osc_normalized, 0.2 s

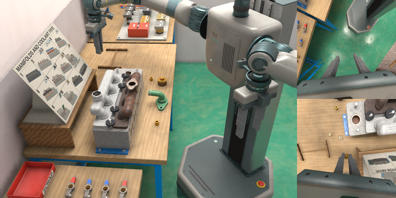R 506 -519 204, 1 -1 -100, 77 63 0, 16. L 354 402 289, 0 0 -100, -100 2 0, 58. Base. Camera 955 901 970, -36 -71 -60, -88 48 -4

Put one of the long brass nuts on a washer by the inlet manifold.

[-0.017, 0.253, 0.065, 0.004, 0.004, 0.420, 1.00, 0.000, 0.000, 0.000, 0.000, 0.000, 0.000, 0.10, 0.000, 0.000, 0.000]
